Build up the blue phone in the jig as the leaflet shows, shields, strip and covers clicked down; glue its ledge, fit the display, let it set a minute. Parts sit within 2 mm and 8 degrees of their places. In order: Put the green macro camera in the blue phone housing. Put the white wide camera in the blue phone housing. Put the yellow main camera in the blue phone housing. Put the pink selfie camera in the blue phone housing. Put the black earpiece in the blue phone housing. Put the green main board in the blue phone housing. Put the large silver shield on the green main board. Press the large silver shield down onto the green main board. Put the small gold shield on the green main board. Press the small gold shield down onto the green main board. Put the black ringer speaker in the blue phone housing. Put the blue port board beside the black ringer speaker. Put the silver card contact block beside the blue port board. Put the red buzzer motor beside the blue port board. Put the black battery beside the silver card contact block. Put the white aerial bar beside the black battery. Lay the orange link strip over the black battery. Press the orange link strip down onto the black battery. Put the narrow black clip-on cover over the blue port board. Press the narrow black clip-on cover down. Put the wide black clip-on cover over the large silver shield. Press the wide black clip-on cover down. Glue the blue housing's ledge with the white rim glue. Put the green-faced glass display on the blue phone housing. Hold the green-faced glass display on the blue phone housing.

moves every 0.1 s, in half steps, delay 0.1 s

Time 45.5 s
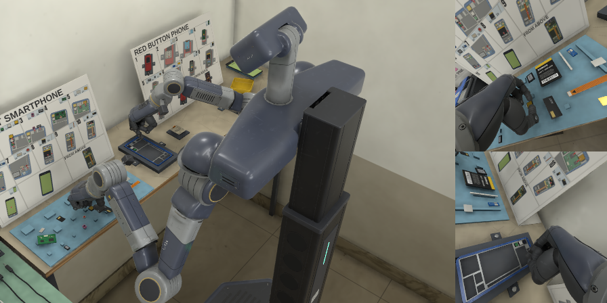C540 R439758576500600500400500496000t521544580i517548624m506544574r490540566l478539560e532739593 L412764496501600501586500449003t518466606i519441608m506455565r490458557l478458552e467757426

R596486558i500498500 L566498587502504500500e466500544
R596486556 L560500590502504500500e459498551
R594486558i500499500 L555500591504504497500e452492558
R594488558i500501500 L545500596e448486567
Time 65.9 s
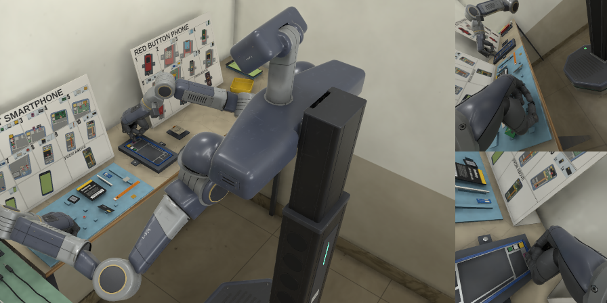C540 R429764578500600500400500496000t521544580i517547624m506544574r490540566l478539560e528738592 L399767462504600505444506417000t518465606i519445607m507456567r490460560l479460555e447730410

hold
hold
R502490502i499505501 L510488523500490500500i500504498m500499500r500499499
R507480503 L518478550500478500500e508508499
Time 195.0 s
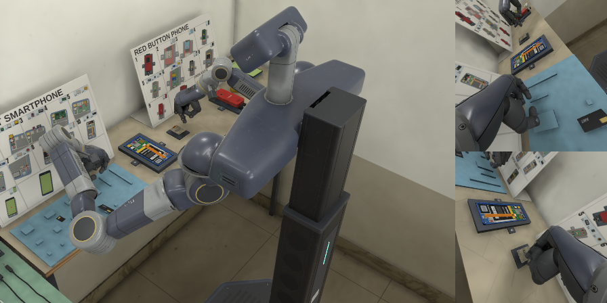C540 R474753595496600500400496499000t521544580i517548625m506544574r490540566l478539560e566746593 L407760521499600498452497412008t517470607i518437608m506457574r490460566l479461560e429726437

R524494523 L448500413502504498500t501496499i501503499m500500499r500500499l500500499
R509498507 L448500413502504498500t500497500i500500499m500500501r500500501l499500500
L448506415504502497500t500498500i500502500m501500500r499500500
L451516421504502497500t500499501i499498501m500500501l500500501e503490481
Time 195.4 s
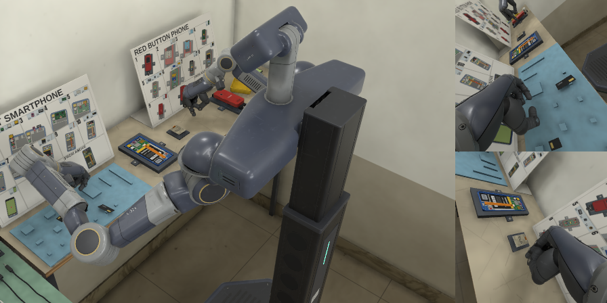C540 R480752601500600500400500496000t521544580i517548625m506544574r490540566l478539560e569744594 L396760502501600501450501413007t517470606i518439607m506457573r491460565l479461559e432725429

L464524439502502500500e500490488
L478528461500502500500i500499500
L489518481
L497506494500500500500
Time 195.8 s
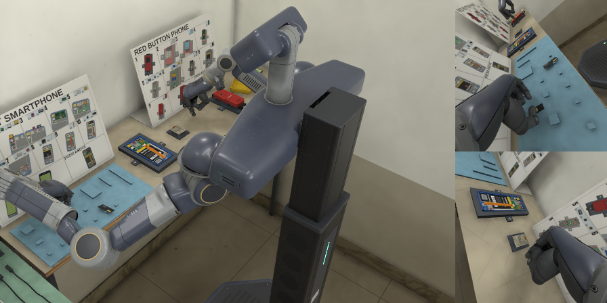C540 R480752601500600500400500496000t521544580i517548625m506544574r490540566l478539560e568744595 L387765489502600503449504414006t517469607i518438608m506457574r490460566l478461560e433724426

hold
hold
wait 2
L504498501
hold
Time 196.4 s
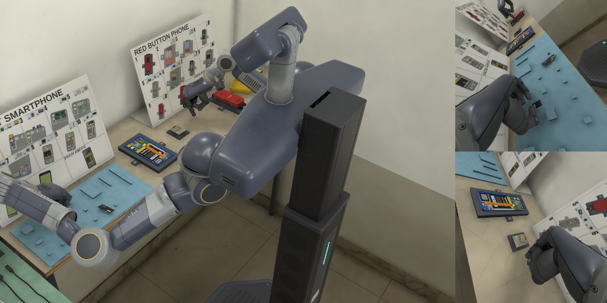C540 R480752601500600500400500496000t521544580i517548625m506544574r490540566l478539560e568744595 L387766488502600503449504414006t517469607i518438608m506457574r490460566l478461560e433724426

hold
hold
L504508499
L506516499
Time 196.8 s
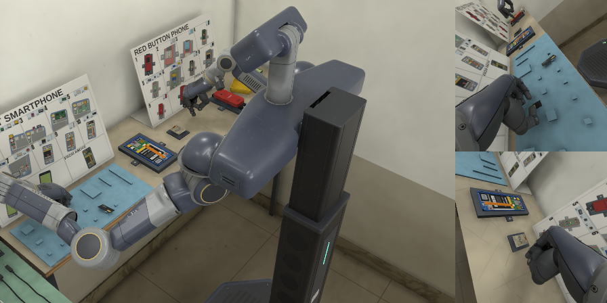C540 R480752601500600500400500496000t521544580i517548625m506544574r490540566l478539560e568744595 L387766489502600503449504414006t517469607i518438608m506457574r490460566l478461560e433725426

L508518499
L506516499
L504514499
L502510500
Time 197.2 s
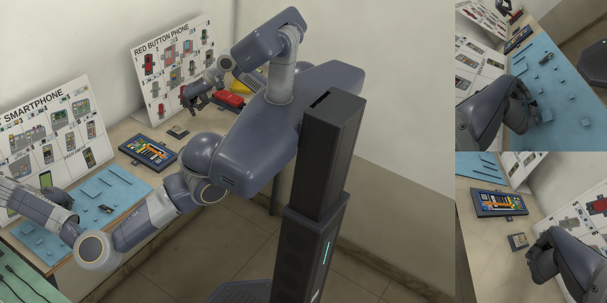C540 R480752601500600500400500496000t521544580i517548625m506544574r490540566l478539560e568744595 L388770488502600503449504414006t517469607i518438608m506457574r490460566l478461560e434727426

hold
hold
Lt500496500i500504500
Lt500495500i500505500
hold
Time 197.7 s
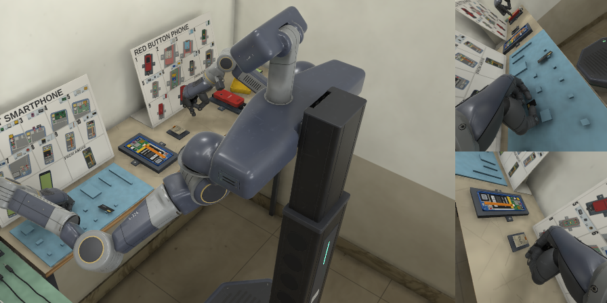C540 R480752601500600500400500496000t521544580i517548625m506544574r490540566l478539560e568744595 L388771488502600503449504414004t517467607i518440608m506457574r490460566l478461560e434727426

L502500500t500500499i500501500
Lt501499498i501503498m500500499l501500499
Lt501498498i501504498m500500497r500500497l501500497
hold
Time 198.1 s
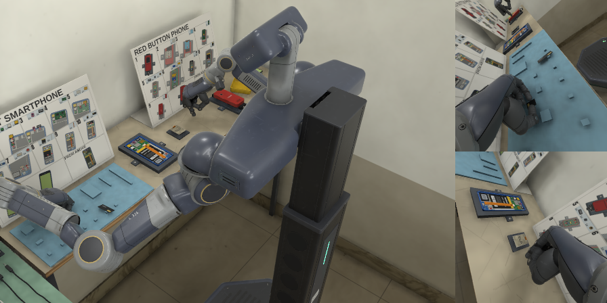C540 R480752601500600500400500496000t521544580i517548625m506544574r490540566l478539560e568744595 L388771489502600503449504414003t518467606i518441608m506457573r490460566l479461559e434727426

L502494498t500496498i500504498m500500497
L502488498m500500497r500500497l501500498
L502482500m500500497l501499498
L502480500m500500497r500500497l501499498
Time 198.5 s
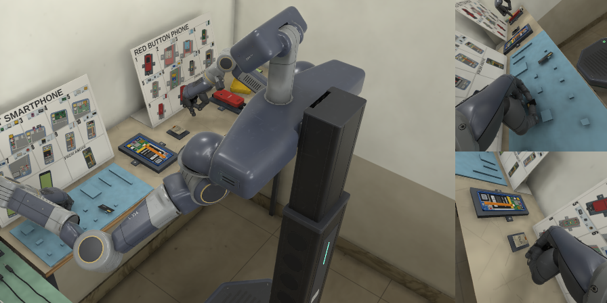C540 R480752601500600500400500496000t521544580i517548625m506544574r490540566l478539560e568744595 L388769488502600503449504414003t518467606i518441608m506457569r490460562l479461556e434727426

L502486500m500500497r500499497l500500498
hold
Lm500499498l500499498
hold
L504496501t500496499m500499499r500499499
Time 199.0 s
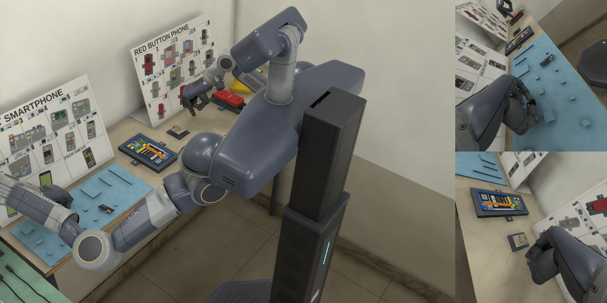C540 R480752601500600500400500496000t521544580i517548625m506544574r490540566l478539560e568744595 L388767488502600503449504414003t518467606i518441608m506457566r490459559l479460553e433726426

L518488513500502500500
L533480531
L552482551500502502500e502508502
L567490567500504502500e505512505
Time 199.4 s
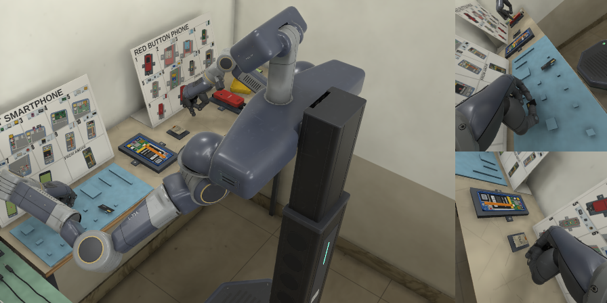C540 R480752601500600500400500496000t521544580i517548625m506544574r490540566l478539560e568744595 L391765492502600503448504414003t518467607i518441608m506456565r490459558l479459552e434727426

L574496572e504518514
L574498574502504500500e501520520
L574498574e500518524
L576498573502504500500e496514529
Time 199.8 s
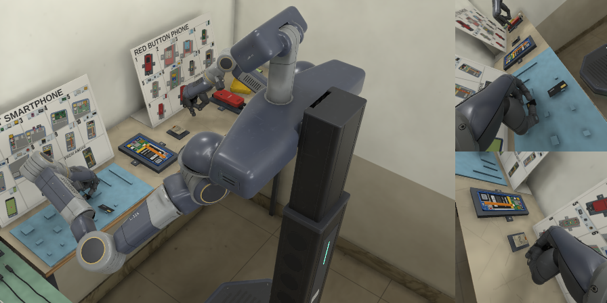C540 R480752601500600500400500496000t521544580i517548625m506544574r490540566l478539560e568744595 L406764507501600503446503416003t518467607i518441608m506456565r490459558l479459552e435730428

L576498573
L576498573500504500500
L574498572
L572498572502504500500e489502546
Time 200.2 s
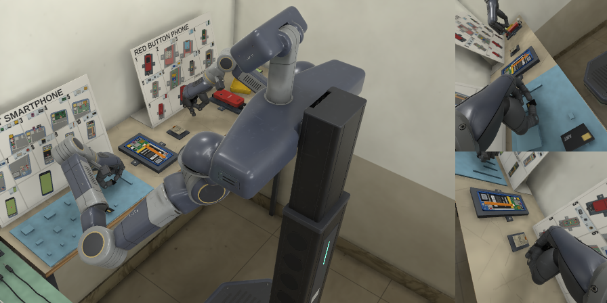C540 R480752601500600500400500496000t521544580i517548625m506544574r490540566l478539560e568744595 L422764523501600503444503417003t518467607i518441608m506456565r490459558l479459552e434733435

L574498574502504500500e487498549
L574498574e489498556
L574498572502502500500e491500560
L574498572502504502500e492498564
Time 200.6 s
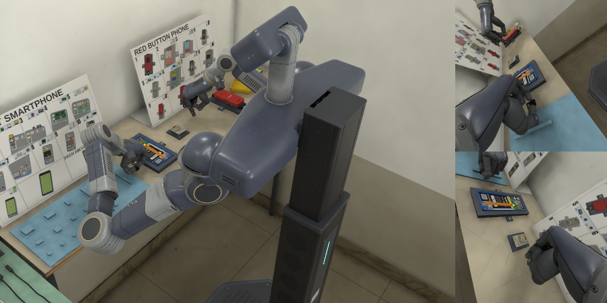C540 R480752601500600500400500496000t521544580i517548625m506544574r490540566l478539560e569744594 L438764540501600503442503419003t518467607i518441608m506456565r490459558l479459552e431733446

L574498572502504502500e495494570
L569498568502504500500e499494569
L555498554e501494559
L540500536
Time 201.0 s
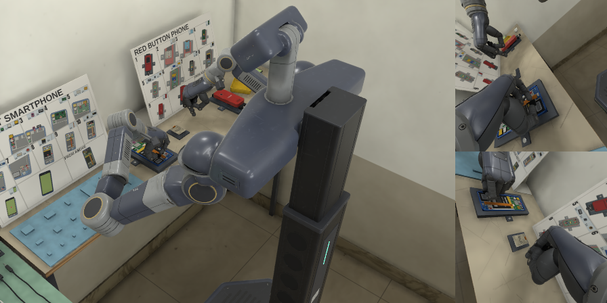C540 R480752602500600500400500496000t521544580i517548625m506544574r490540566l478539560e568744595 L453763556501600503439503421003t518467607i518441608m506456565r490459558l479459552e430732461

L521506517
L509510503
L502512498
L500510498
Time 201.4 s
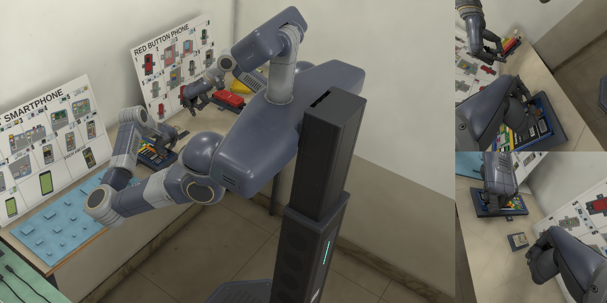C540 R480752602500600500400500496000t521544580i517548625m506544574r490540566l478539560e568744595 L459765561501600504439504421003t518467607i518441608m506456565r490459558l479459552e431732466

hold
hold
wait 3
L499500496
hold
